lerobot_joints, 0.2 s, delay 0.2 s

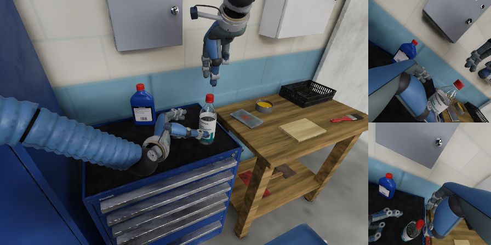R joints 155 -14 -26 106 -133 24 150, 703 -413 1290, 0 0 -100, 94 -34 0, 52, tips 26 36 198, 42 114 200, 12 114 200, -18 64 106. L joints 100 -4 49 95 -10 52 33, 685 -322 1097, 17 -94 -30, -98 -18 0, 143, tips 27 10 198, 42 -158 200, 11 -159 200, -18 -65 106. Torso joints 383. Camera 103 -38 1563, 75 -32 -58, -39 -92 0
{"right_j1.pos": 155.2, "right_j2.pos": -14.1, "right_j3.pos": -25.7, "right_j4.pos": 106.1, "right_j5.pos": -133.1, "right_j6.pos": 23.7, "right_j7.pos": 150.3, "right_grip.pos": 34, "right_thumb_x.pos": 25.9, "right_thumb_y.pos": 36.2, "right_thumb_z.pos": 198.1, "right_index_x.pos": 41.7, "right_index_y.pos": 113.8, "right_index_z.pos": 199.9, "right_middle_x.pos": 11.6, "right_middle_y.pos": 114.4, "right_middle_z.pos": 199.8, "right_ring_x.pos": -18.4, "right_ring_y.pos": 64.4, "right_ring_z.pos": 106.5, "left_j1.pos": 100.0, "left_j2.pos": -3.8, "left_j3.pos": 48.7, "left_j4.pos": 95.0, "left_j5.pos": -9.6, "left_j6.pos": 51.9, "left_j7.pos": 32.7, "left_grip.pos": 93, "left_thumb_x.pos": 26.5, "left_thumb_y.pos": 10.0, "left_thumb_z.pos": 197.7, "left_index_x.pos": 41.8, "left_index_y.pos": -158.4, "left_index_z.pos": 200.2, "left_middle_x.pos": 11.3, "left_middle_y.pos": -158.7, "left_middle_z.pos": 199.7, "left_ring_x.pos": -18.5, "left_ring_y.pos": -64.7, "left_ring_z.pos": 106.2, "t1.pos": 382.9}

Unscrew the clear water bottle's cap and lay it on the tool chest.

{"right_j1.pos": 154.1, "right_j2.pos": -11.6, "right_j3.pos": -23.2, "right_j4.pos": 107.8, "right_j5.pos": -132.7, "right_j6.pos": 18.9, "right_j7.pos": 148.9, "right_grip.pos": 29, "right_thumb_x.pos": 26.9, "right_thumb_y.pos": 42.6, "right_thumb_z.pos": 197.1, "right_index_x.pos": 41.7, "right_index_y.pos": 109.8, "right_index_z.pos": 198.9, "right_middle_x.pos": 10.5, "right_middle_y.pos": 110.9, "right_middle_z.pos": 198.8, "right_ring_x.pos": -18.4, "right_ring_y.pos": 64.9, "right_ring_z.pos": 105.0, "left_j1.pos": 98.3, "left_j2.pos": -7.3, "left_j3.pos": 49.0, "left_j4.pos": 90.0, "left_j5.pos": -8.2, "left_j6.pos": 50.7, "left_j7.pos": 32.3, "left_grip.pos": 78, "left_thumb_x.pos": 26.5, "left_thumb_y.pos": -2.9, "left_thumb_z.pos": 198.3, "left_index_x.pos": 41.8, "left_index_y.pos": -148.0, "left_index_z.pos": 200.2, "left_middle_x.pos": 11.3, "left_middle_y.pos": -146.9, "left_middle_z.pos": 199.7, "left_ring_x.pos": -18.5, "left_ring_y.pos": -64.9, "left_ring_z.pos": 106.0, "t1.pos": 382.6}
